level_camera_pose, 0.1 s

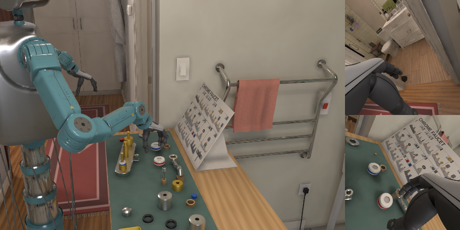R -63 661 1212, 0 100 0, 74 0 67, 59, tips 15 10 124, 24 83 125, 7 84 125. L -467 617 1753, 0 100 0, -71 0 -71, 96, tips 15 12 123, 21 -106 124, 4 -106 125. Base. Camera 780, 1 39 92, 100 -2 0
R484665553500600500574500567059t500500500i500500500m500500500 L383654688500600500429500429096t500500500i500500500m500500500 B500500500

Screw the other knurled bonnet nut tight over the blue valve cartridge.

R493666542500600500571500570059
